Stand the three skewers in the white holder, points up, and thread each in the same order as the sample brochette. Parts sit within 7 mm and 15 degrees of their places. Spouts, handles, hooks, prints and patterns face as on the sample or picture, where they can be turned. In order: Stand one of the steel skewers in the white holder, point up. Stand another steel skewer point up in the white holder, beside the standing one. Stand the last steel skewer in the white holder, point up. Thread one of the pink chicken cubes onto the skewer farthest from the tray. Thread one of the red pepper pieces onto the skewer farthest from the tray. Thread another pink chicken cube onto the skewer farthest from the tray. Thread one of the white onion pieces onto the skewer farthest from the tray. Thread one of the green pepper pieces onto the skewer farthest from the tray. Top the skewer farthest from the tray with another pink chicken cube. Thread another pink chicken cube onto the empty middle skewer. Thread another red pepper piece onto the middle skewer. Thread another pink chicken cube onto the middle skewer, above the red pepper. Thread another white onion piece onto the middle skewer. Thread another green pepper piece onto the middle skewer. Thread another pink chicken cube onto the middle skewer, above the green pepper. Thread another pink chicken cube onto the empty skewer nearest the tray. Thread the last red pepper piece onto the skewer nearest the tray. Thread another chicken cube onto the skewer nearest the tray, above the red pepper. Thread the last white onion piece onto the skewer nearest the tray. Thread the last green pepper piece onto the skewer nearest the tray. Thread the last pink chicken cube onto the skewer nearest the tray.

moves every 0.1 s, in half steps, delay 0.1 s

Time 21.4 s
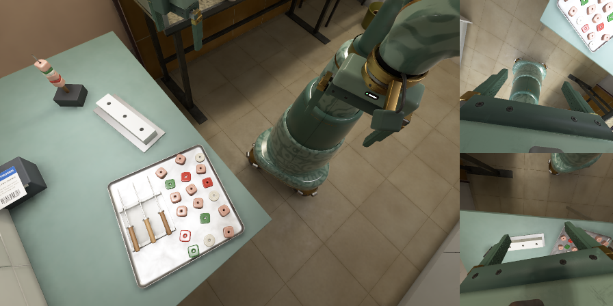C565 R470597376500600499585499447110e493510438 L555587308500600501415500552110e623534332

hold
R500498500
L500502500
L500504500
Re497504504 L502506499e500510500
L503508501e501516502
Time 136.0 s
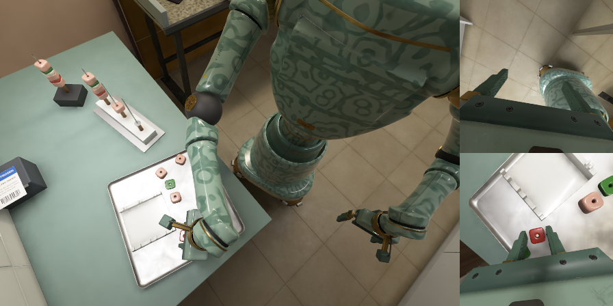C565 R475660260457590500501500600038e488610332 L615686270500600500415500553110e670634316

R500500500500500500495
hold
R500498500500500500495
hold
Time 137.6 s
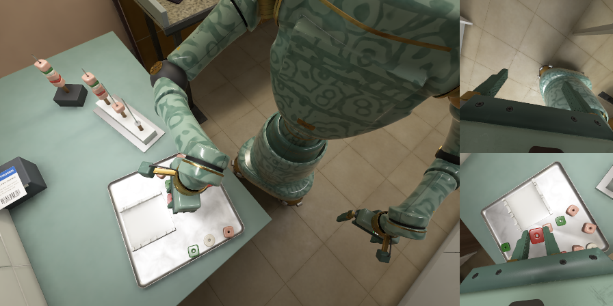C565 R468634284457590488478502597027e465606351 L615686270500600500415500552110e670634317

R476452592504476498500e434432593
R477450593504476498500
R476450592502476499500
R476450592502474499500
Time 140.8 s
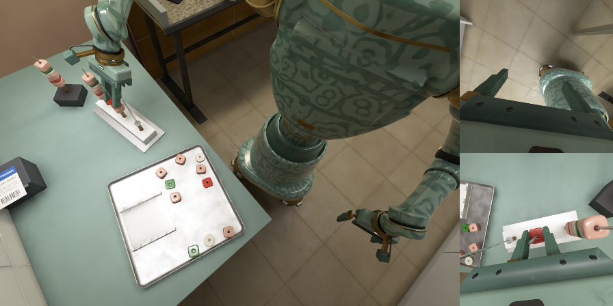C565 R417635351474590464420500559027e458561434 L615686270500600500415500553110e670634316

R503516501
hold
hold
R501506502
R500502500503500496511
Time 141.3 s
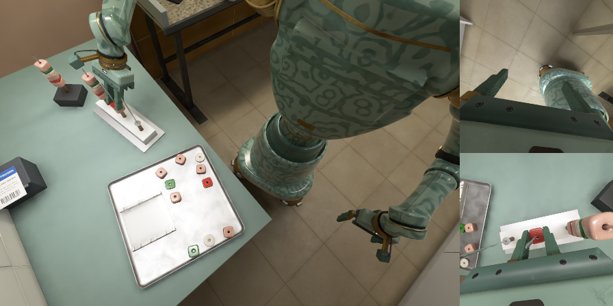C565 R417637351474589464420500560027e458562433 L615686270500600500415500553110e670634316

hold
hold
R503498501
R505496504
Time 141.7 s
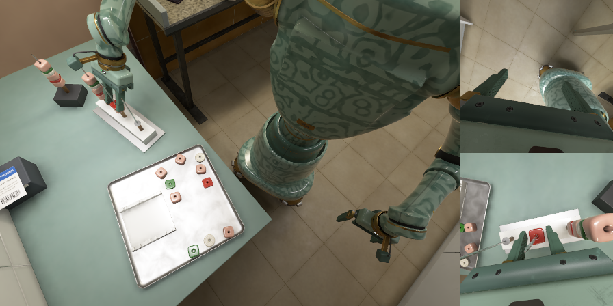C565 R417638351475590465420501559038e457562433 L615686270500600500415500553110e670634316

R517490525
R537486541
R561488538498494501500
R575494519500486500500e528468524
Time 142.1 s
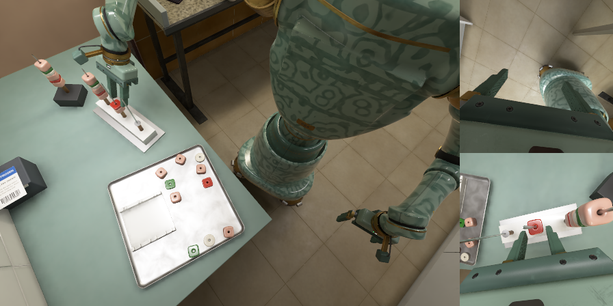C565 R421636355475590465420501560038e461557436 L615686270500600500415500553110e670634316

R576504481500480500500e505502504
R573516446500474500500e479532486
R572522431501472497500
R571520429499472498500
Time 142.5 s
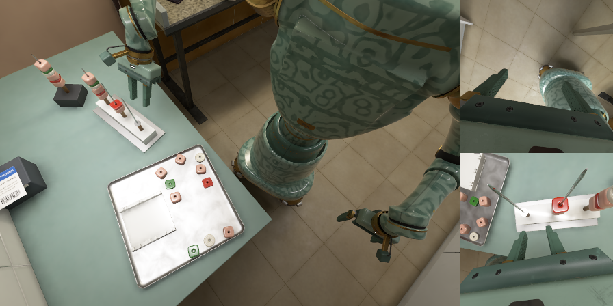C565 R440638350481590461411500545038e460558436 L615686270500600500415500552110e670634317

R574520430500472500500
R573520433500472500500
R570520432500474500500
R572520431500474500500
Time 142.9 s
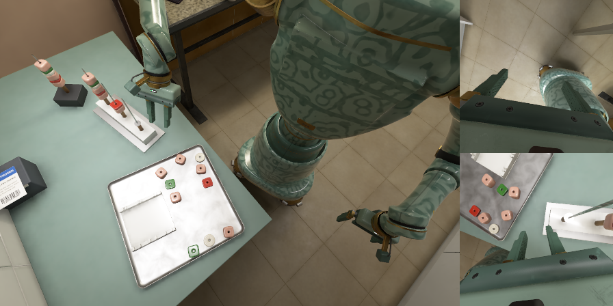C565 R456642335490590458403500525038e453573425 L615686270500600500415500553110e670634317

R574520430499472498500
R573520433499472498500
R571520433498472501500
R570518434498474501500
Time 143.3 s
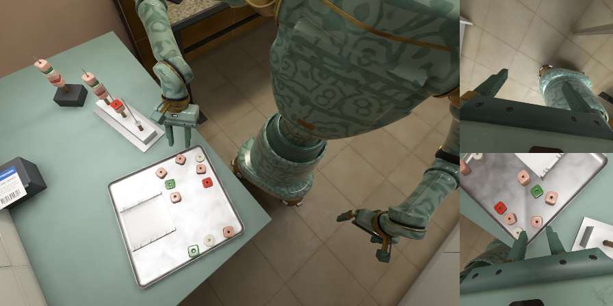C565 R470646322498590457400501507038e450586414 L615686270500600500415500553110e670634317

R563516443500478500500e499548428
R549512456500482500500
R526506477500490500500
R509502495
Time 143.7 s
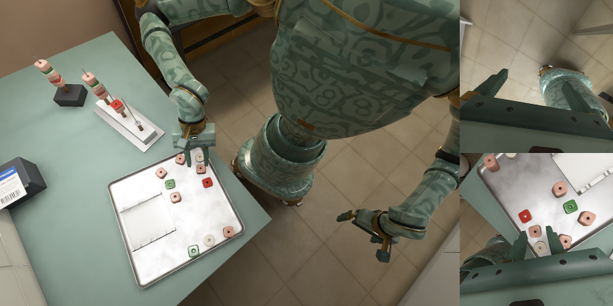C565 R484650309505590457401500489038e450597398 L615686270500600500415500553110e670634316

hold
hold
R498520501
R498542501
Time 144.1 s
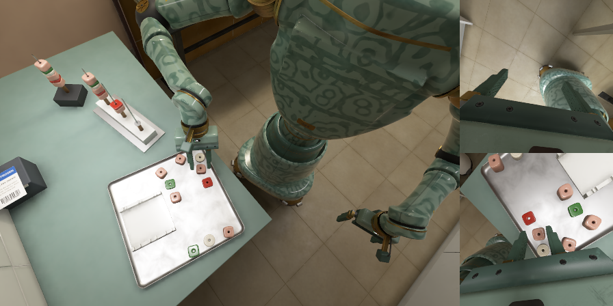C565 R485650308506590457401500488038e450598397 L615686270500600500415500553110e670634317

R499542503
R501528502
R500518500
R500510500
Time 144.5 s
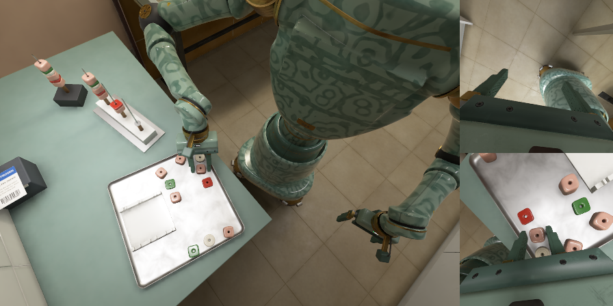C565 R485658308506590457401501488038e451601398 L615686270500600500415500553110e670634317

hold
hold
R501500502500500500494
hold
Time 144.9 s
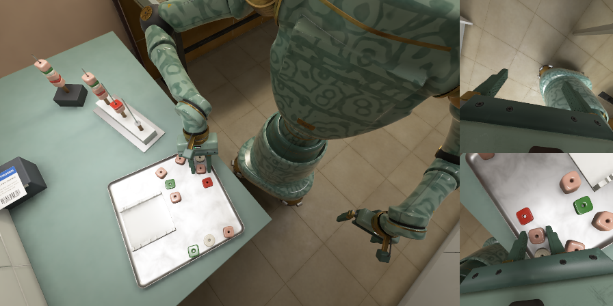C565 R485660308506590457401501488038e451602398 L615686270500600500415500553110e670634317

R498500501500500500494
hold
R500498500500500500494
hold
